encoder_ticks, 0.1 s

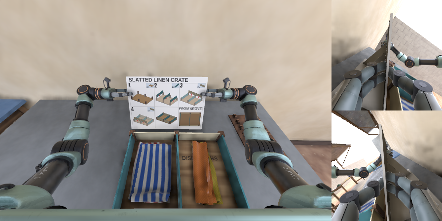R joints 41 23 58 109 -101 41, 596 -200 223, 0 100 0, 87 0 -50, 0, tips 0 -9 145, 12 4 146, -12 5 146. L joints 41 21 59 109 -101 42, 597 188 224, 0 -100 0, -87 0 50, 0, tips 0 7 144, 12 -6 146, -12 -7 146. Torso joints 626. Base. Head 0 48. Camera 131 0 606, 67 0 -74, 0 -100 0
2514,2305,2713,3293,894,2516,0,0,-9,145,12,4,146,-12,5,146,2515,2290,2719,3283,899,2521,0,0,7,144,12,-6,146,-12,-7,146,626,0,0,2048,2048,2594

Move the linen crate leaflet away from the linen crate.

2510,2305,2708,3294,892,2508,0,0,18,128,12,-18,133,-12,-17,134,2513,2290,2710,3282,896,2509,0,0,-18,128,12,16,134,-12,14,134,647,0,0,2048,2048,2594
